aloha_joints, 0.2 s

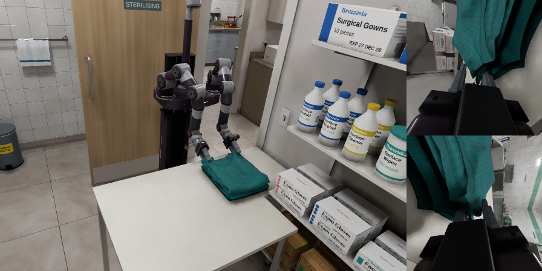R joints -19 54 57 74 19 -73 -88, 526 -101 870, 92 -1 -38, 38 0 92, 36. L joints -14 45 75 63 14 -70 -90, 515 126 870, 92 0 -38, -38 1 -92, 36. Torso joints 802. Base. Camera 1679 -893 1815, -74 47 -48, 49 87 10
[-0.247, 0.785, 1.307, 1.097, 0.240, -1.225, -1.567, 0.39, -0.336, 0.941, 1.003, 1.291, 0.336, -1.268, -1.538, 0.38, 0.802, 0.000, 0.000, 0.000]

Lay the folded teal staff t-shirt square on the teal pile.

[-0.249, 0.774, 1.312, 1.106, 0.242, -1.229, -1.566, 0.39, -0.335, 0.924, 1.005, 1.306, 0.334, -1.260, -1.535, 0.38, 0.802, 0.000, 0.000, 0.000]
